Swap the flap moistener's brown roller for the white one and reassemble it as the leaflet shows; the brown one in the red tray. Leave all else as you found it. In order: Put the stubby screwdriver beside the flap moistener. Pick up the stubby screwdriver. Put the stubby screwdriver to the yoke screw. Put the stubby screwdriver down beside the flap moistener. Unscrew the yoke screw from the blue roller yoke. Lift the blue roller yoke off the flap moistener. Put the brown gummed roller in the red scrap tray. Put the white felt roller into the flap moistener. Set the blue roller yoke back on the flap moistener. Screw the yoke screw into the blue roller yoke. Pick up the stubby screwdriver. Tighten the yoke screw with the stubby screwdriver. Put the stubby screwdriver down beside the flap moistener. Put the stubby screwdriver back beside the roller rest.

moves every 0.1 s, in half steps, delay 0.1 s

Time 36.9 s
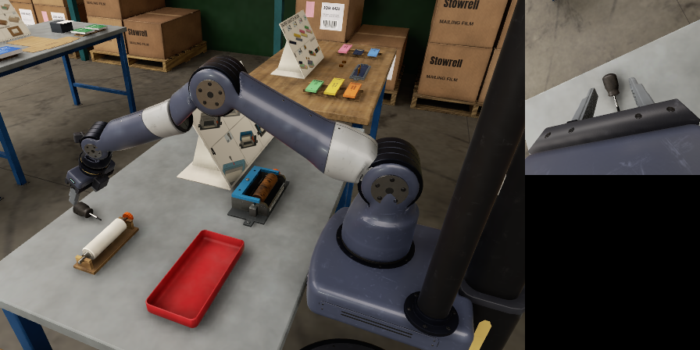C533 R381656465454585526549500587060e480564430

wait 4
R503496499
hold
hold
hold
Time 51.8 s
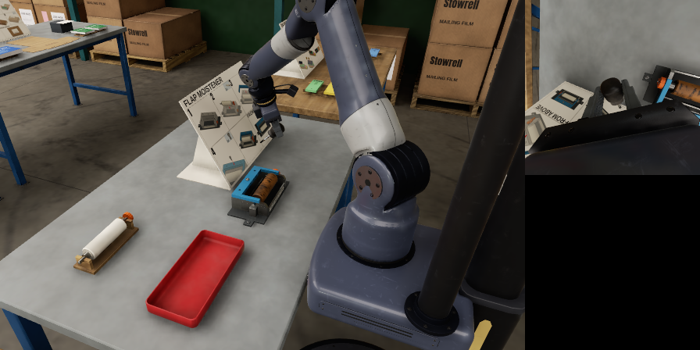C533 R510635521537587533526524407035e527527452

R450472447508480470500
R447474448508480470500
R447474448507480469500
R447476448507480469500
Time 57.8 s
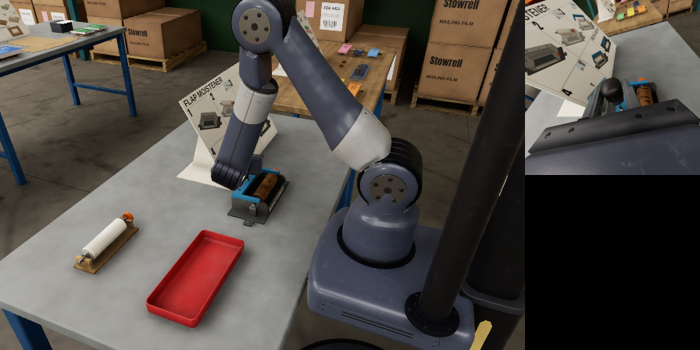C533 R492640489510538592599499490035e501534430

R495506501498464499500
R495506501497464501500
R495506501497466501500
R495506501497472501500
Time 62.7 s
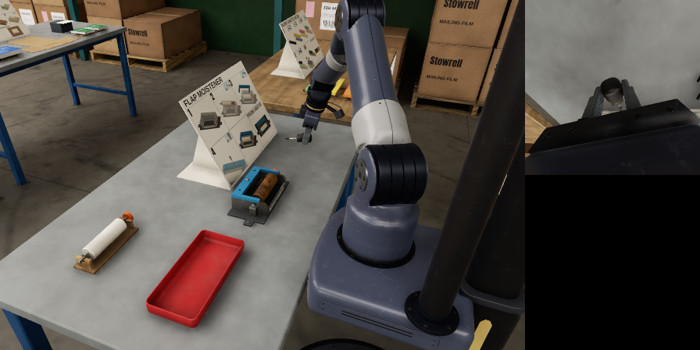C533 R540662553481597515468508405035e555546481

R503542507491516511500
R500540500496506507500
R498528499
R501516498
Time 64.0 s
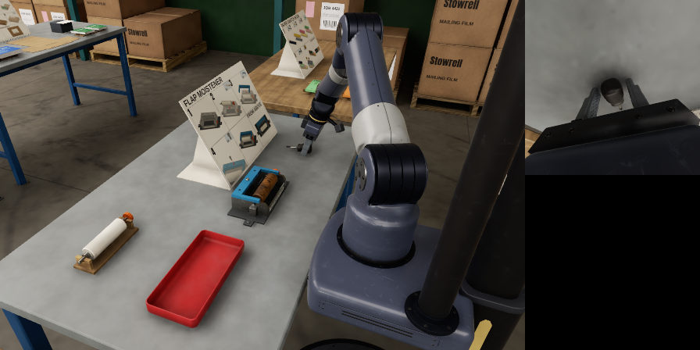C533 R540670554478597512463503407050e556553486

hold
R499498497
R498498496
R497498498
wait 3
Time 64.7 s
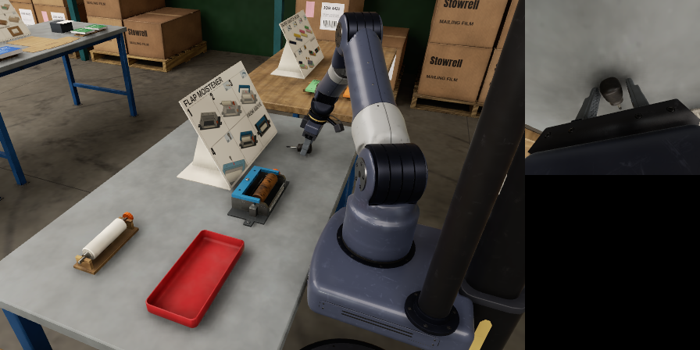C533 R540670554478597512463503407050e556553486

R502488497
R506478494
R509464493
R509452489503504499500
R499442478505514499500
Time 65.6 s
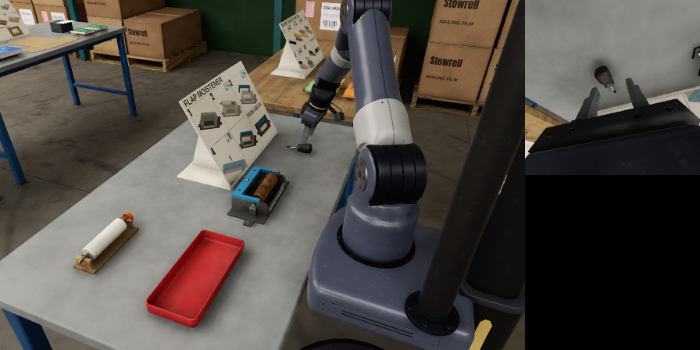C533 R536652545481595523446510417048e553534470

R440474432514534508500
R438480428508536510500
R435484425502538508500
R437492423496536507500
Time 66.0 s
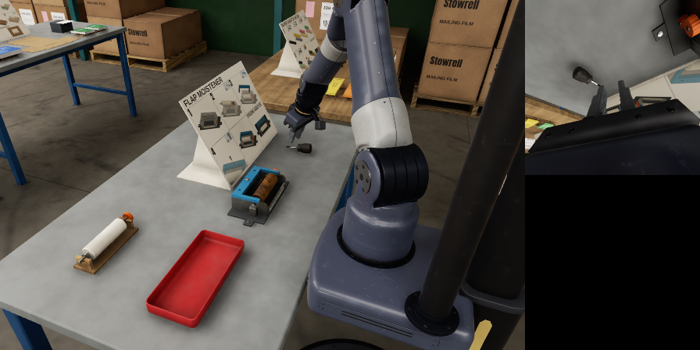C533 R523647530484592536425512435024e545525458

R437498423490536506500
R441502423482534503500
R446506426477532500500
R450510431475530499500
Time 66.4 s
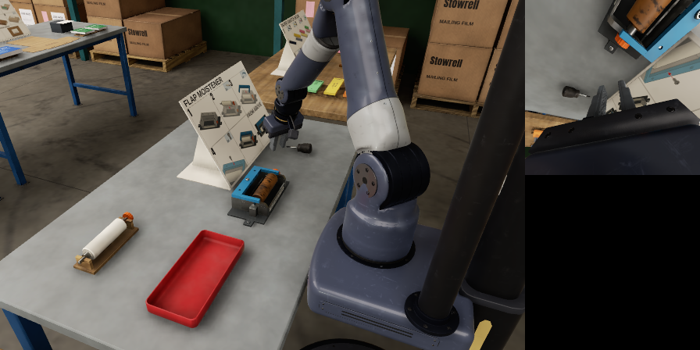C533 R508647511491595529409504458024e537522450

R452514432473530498500
R454516433473528498500
R453518435473528498500
R458520438476526497500
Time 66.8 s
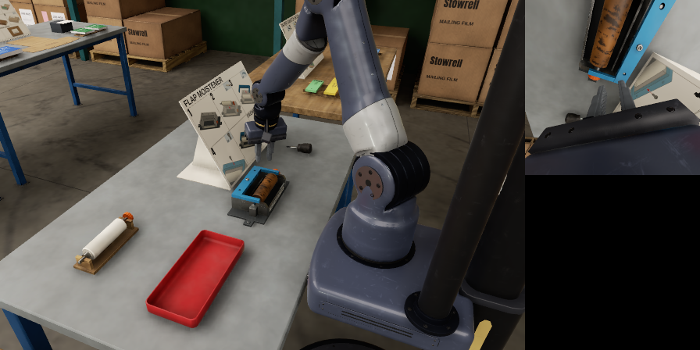C533 R499650498497599513403500475024e530524449

R463518445480522498500
R471514459487518499500
R480510472491520499500
R490504485496548500500
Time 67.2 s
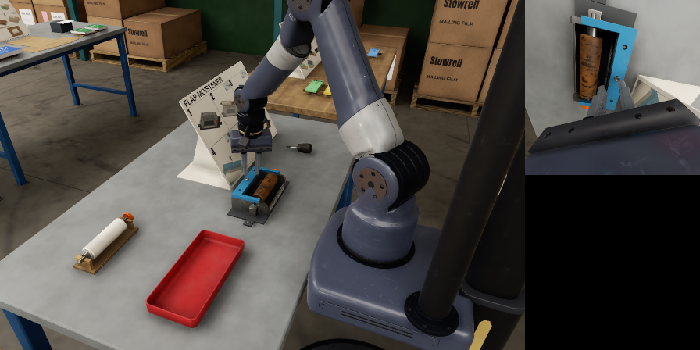C533 R492654488500600501400500492024e524527449

R499500495499582502500
R503500499499598502500
R502500501500600500500
R500500500500602500500
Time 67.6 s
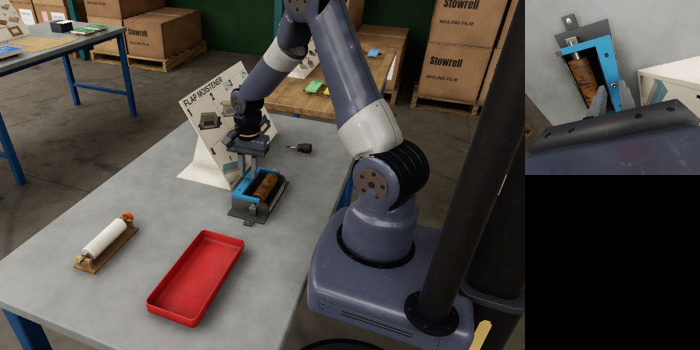C533 R491654487500600500418500557024e524527449

R501498498502602501500
R503498499502602501500
R500498500500602500500
R500500500500602500500
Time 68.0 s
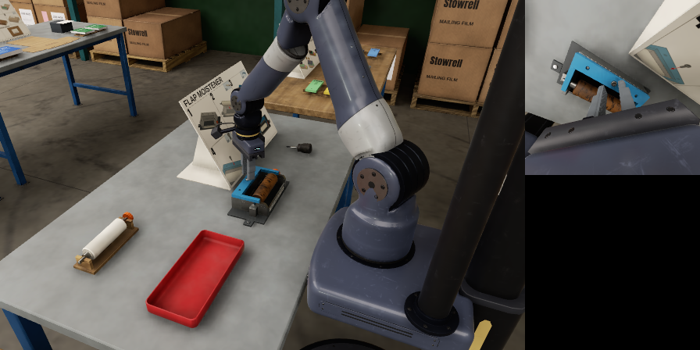C533 R491654487500600500472500596024e524527449

R500500500500600500500
R503500499502600501500
R503498499502594501500
R501498498500558500500
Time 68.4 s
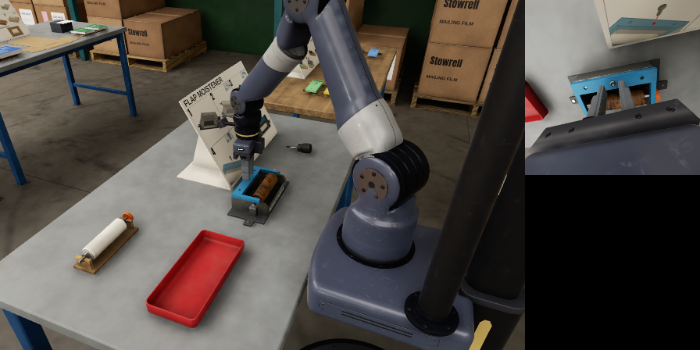C533 R491654487500600500545500589024e524527449

R500500500500522500500
hold
hold
hold
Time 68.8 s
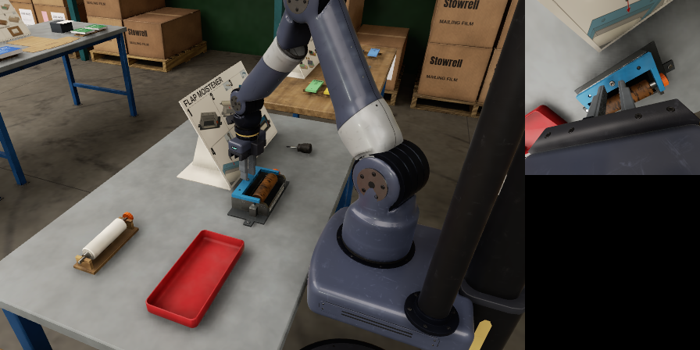C533 R491654487500600500560500580024e524527449

hold
hold
R503498499
R504500500
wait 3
R500504500
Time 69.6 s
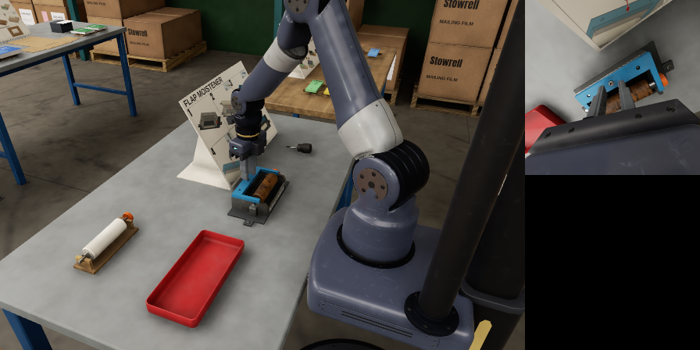C533 R491654487500600500560500580024e524527449

R499512502
R497516501
R499514502
R500508500
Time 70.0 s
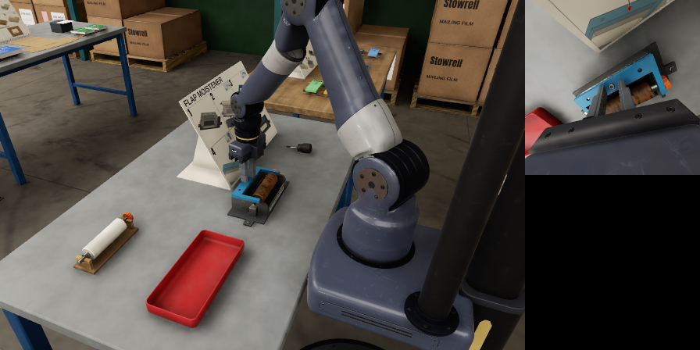C533 R491657487500600500560500580024e523529451

hold
R500500500500500500476
hold
hold
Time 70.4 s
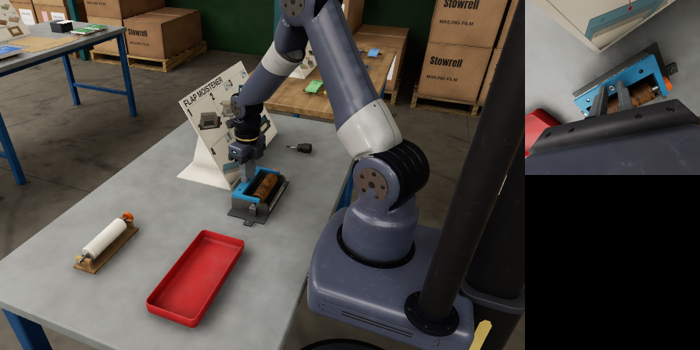C533 R491657487500600500560500580011e522529451

hold
R502500501500492500500
R502500501500454500500
R502500501500412500500
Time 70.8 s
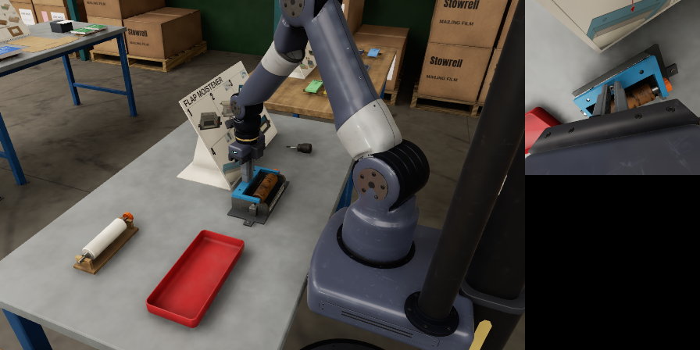C533 R491657487500600500548500588010e522529451

R502500501500392500500
R502500501500388500500
R503500499500388500500
R503500499500388500500
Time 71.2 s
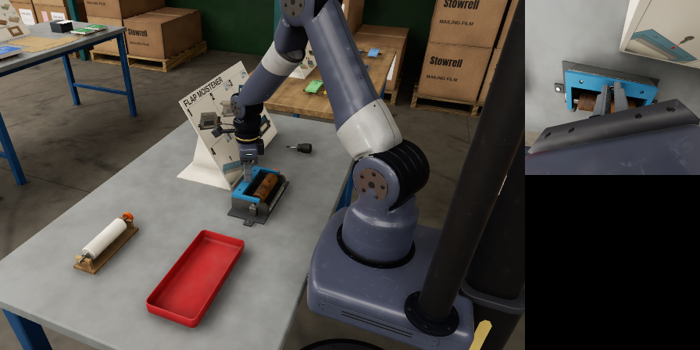C533 R491657488500600500468500595010e523529451

R503500499500388500500
R503500499500390500500
R503502499501388498500
R503502499501388498500
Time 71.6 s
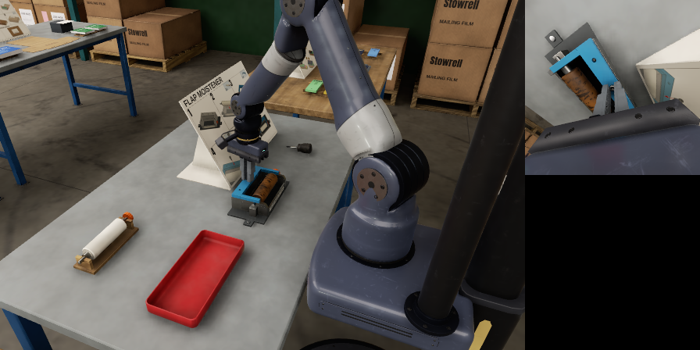C533 R491657488499600500408499540010e523529451

R503502499499388497500
R503502499498386499500
R504502498498390499500
R504502498501390498500
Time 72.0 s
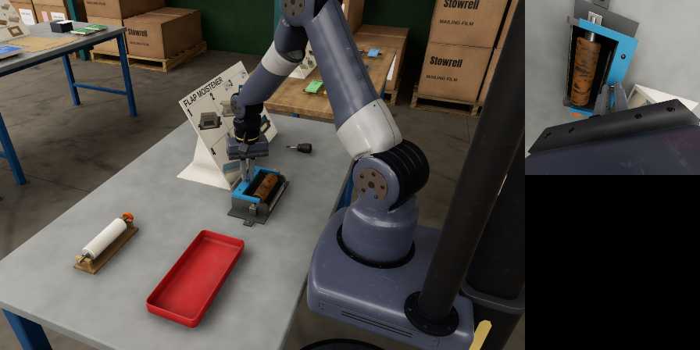C533 R490657488499600500409499459010e523529451

R504502498501386498500
R504502498499386497500
R505502499499388497500
R504502500501390498500
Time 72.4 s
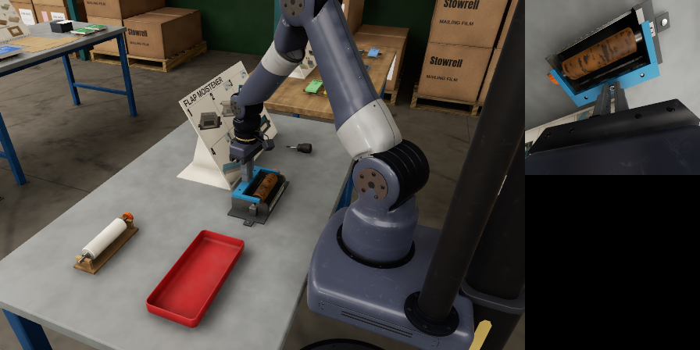C533 R490657488500600500480500402010e522529451

R504502500501390498500
R504502500499388497500
R504502500499388497500
R504502500500388500500
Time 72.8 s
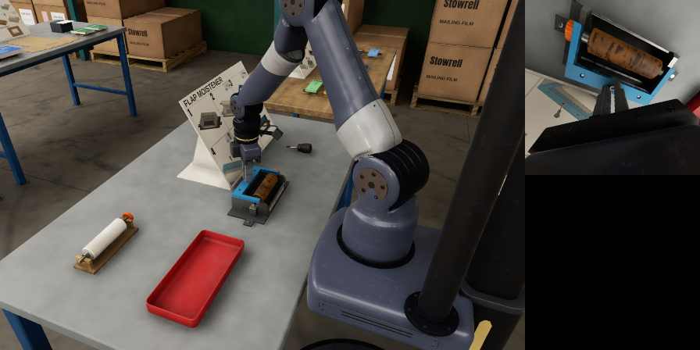C533 R490657487500600500550500414010e522529451

R504502500500388500500
R504502500501388498500
R504502500501388498500
R504502500501390498500
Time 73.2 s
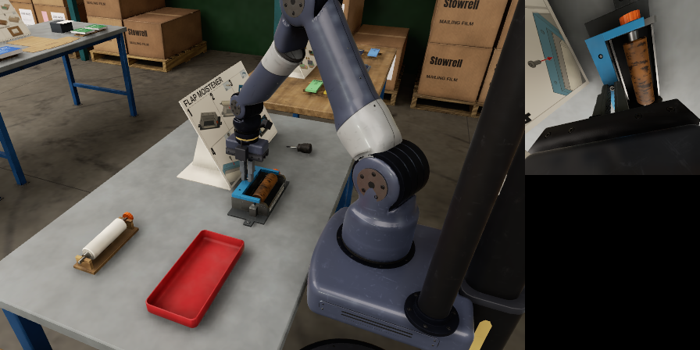C533 R490657487500600500599500490010e523529451

R503502502501390498500
R503502502500394500510
R503502502500434500507
R503502499500478500500
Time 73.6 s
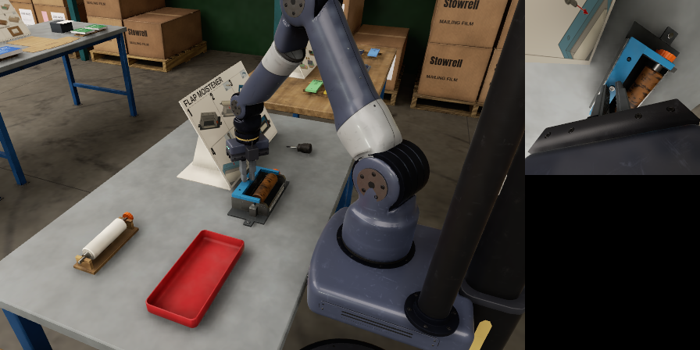C533 R491657488500600500588500547018e523529451

hold
R501500498500508500500
R501500498500544500500
R500500500500582500500
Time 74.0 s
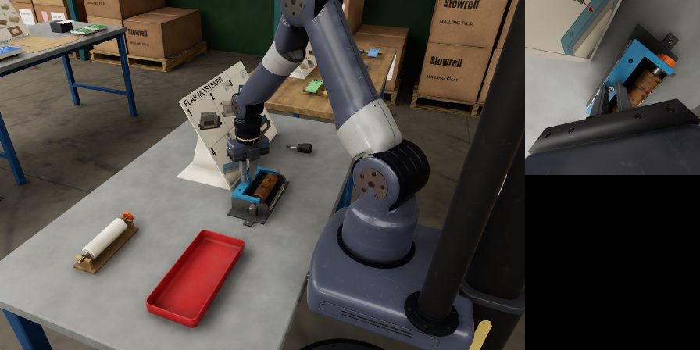C533 R491657488500600500593500536017e523529451

R500500500500600500500
R500500500500604500500
R501502498500606500500
R501500498500606500500
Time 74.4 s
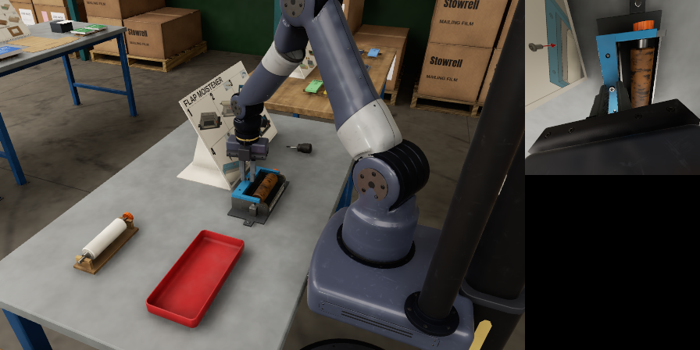C533 R491657488500600500588500453017e523529451

R500500500500604500500
R500500500500604500500
R502500501500604500500
R503500499500604500500
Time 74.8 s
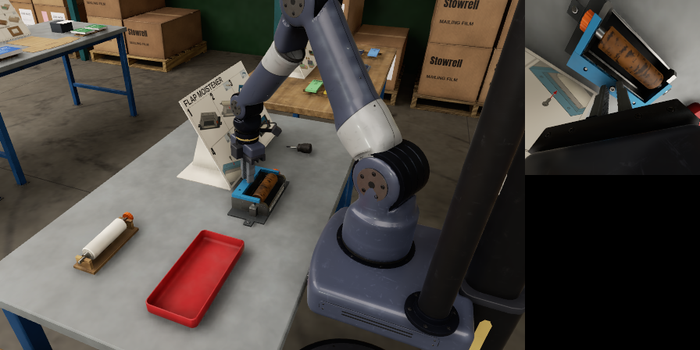C533 R491657488500600500539500408017e523529451

R502500501500604500500
R500500500500604500500
R500500500500606500500
R501500498500606500500
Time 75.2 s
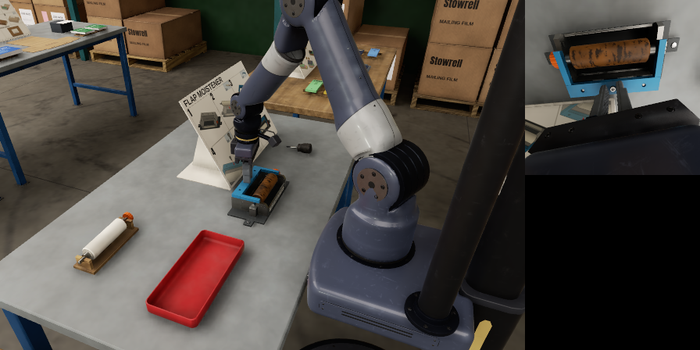C533 R491657488500600500462500407017e522529451

R501500498500604500500
R500500500500602500500
R502500501500604500500
R502500501500604500500
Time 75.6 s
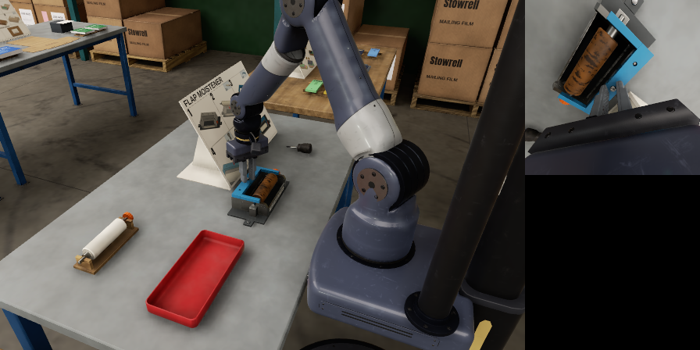C533 R491657488500600499408500461017e523529451

R500500500502604501500
R500500500502604501500
R503500499500604500500
R503500499500604500500
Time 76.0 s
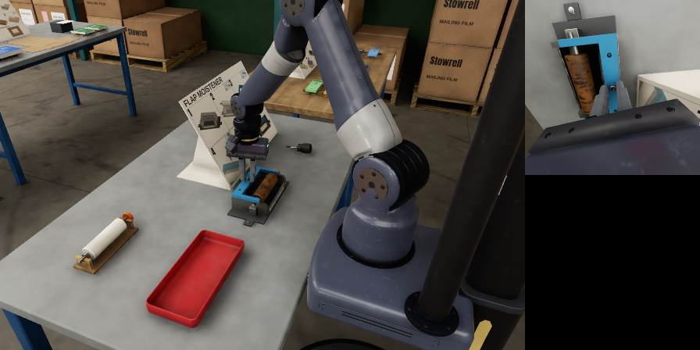C533 R491657488500600500407500537017e523529451

R500500500500604500500
R500500500500606500500
R500500500500604500500
R503500499502604501500
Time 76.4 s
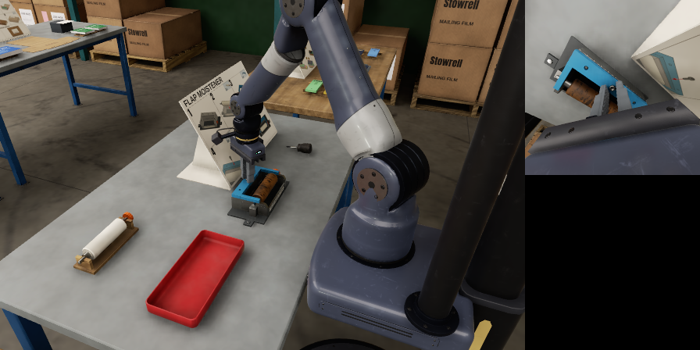C533 R491657488500600500460500592017e522529451

R503500499502604501500
R500500500500604500500
R500500500500604500500
R500500500502596501500
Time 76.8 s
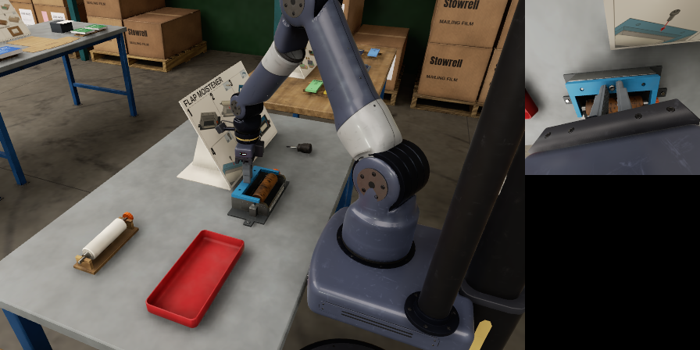C533 R491657488500600500544500590017e522529451

R500500500502560501500
R501500498500522500500
hold
hold
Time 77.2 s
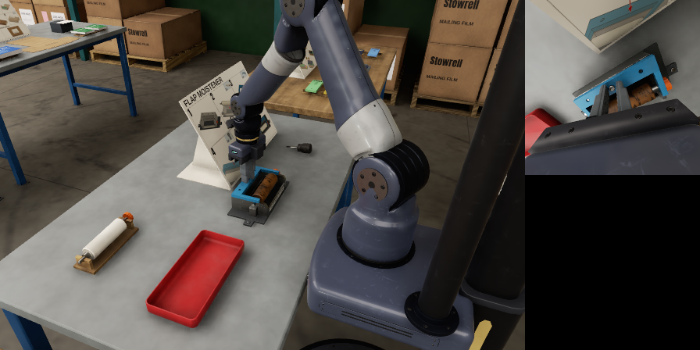C533 R491657488500600500560500580017e522529451

R500500500
R498500499500500500484
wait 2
R500500500
R500500500500492500500
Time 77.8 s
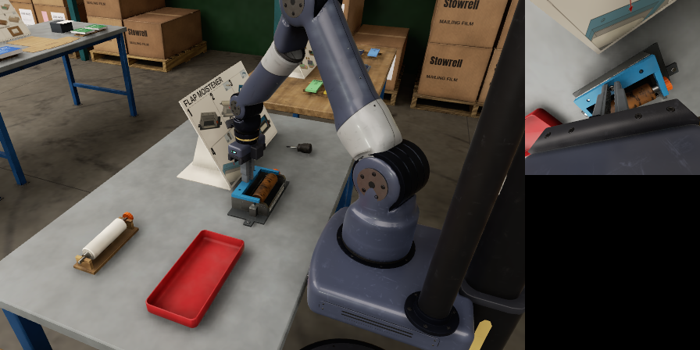C533 R491657487500600500560500580010e522529451

R500500500500456500500
R500500500500418500500
R500500500500400500500
R500500500500398500500
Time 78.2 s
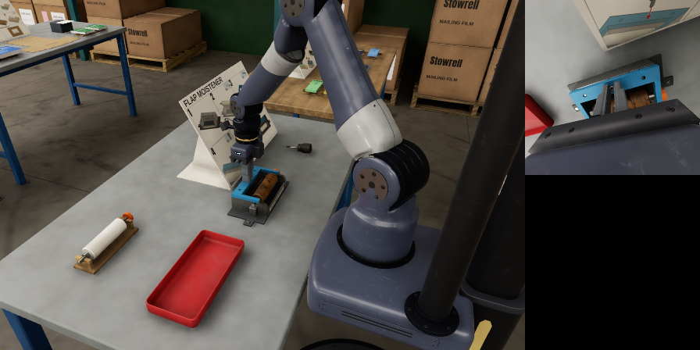C533 R491657488500600500513500599010e522529451

R500500500500396500500
R500500500500396500500
R500500500500394500500
R500500500500396500500
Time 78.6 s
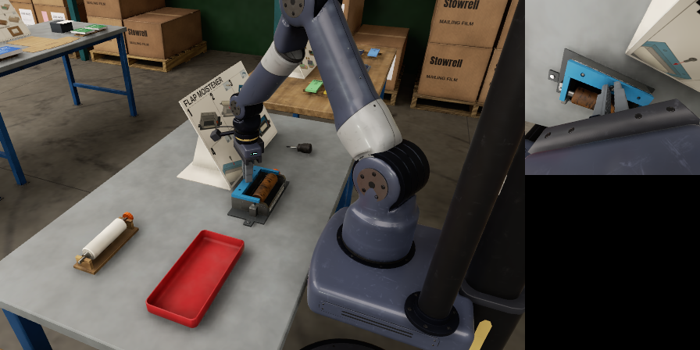C533 R491657488500600500447500585010e522529451

R500500500498398499500
R500500500498396499500
R500500500500396500500
R500500500500396500500
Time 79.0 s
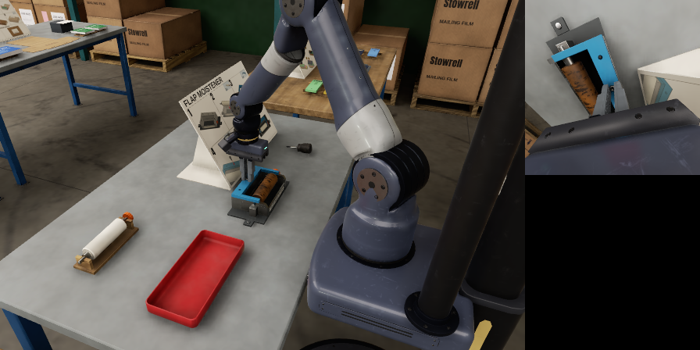C533 R490657488500600500403500524010e522529451

R500500500500396500500
R500500500500396500500
R500500500500394500500
R500500500498394499500
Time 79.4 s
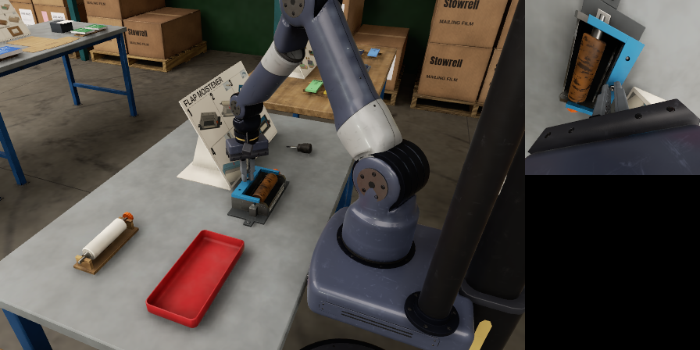C533 R490657488500600500414500448010e522529451

R500500500498396499500
R500500500500396500500
R500500500500396500500
R500500500500396500500
